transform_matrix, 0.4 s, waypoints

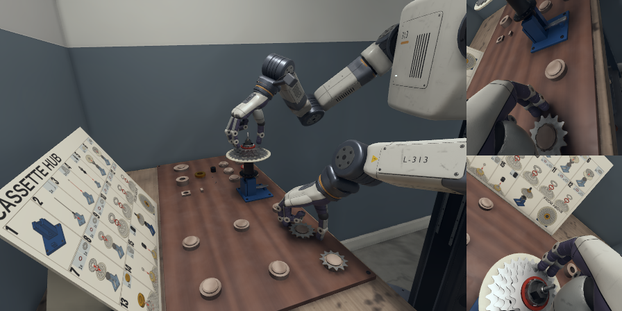R 541 14 1005, 0 0 -100, 91 42 0, 54, tips 14 12 124, 23 81 126, 6 82 125, -10 41 64, -22 39 58. L 401 195 847, 1 -1 -100, -81 58 -2, 69, tips 15 -5 124, 24 -89 126, 6 -89 125, -10 -40 66, -21 -39 60. Base. Camera 488 693 1210, 13 -93 -34, -99 -13 -5
right matrix: -0.422 0.907 -0.003 0.541 0.907 0.422 0.001 0.014 0.002 -0.002 -1.000 1.005; gripper: 0.054; thumb: 0.014 0.012 0.124; index: 0.023 0.081 0.126; middle: 0.006 0.082 0.125; ring: -0.010 0.041 0.064; little: -0.022 0.039 0.058
left matrix: -0.582 -0.813 0.011 0.401 -0.813 0.582 -0.011 0.195 0.003 -0.015 -1.000 0.847; gripper: 0.069; thumb: 0.015 -0.005 0.124; index: 0.024 -0.089 0.126; middle: 0.006 -0.089 0.125; ring: -0.010 -0.040 0.066; little: -0.021 -0.039 0.060
base: 0.000 0.000 0.000

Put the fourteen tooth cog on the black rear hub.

right matrix: -0.422 0.907 -0.003 0.541 0.907 0.422 0.001 0.013 0.002 -0.002 -1.000 1.018; gripper: 0.055; thumb: 0.015 0.012 0.124; ring: -0.010 0.040 0.066; little: -0.022 0.039 0.059
left gripper: 0.059; thumb: 0.015 -0.010 0.124; index: 0.024 -0.085 0.126; middle: 0.006 -0.084 0.125; little: -0.022 -0.039 0.060
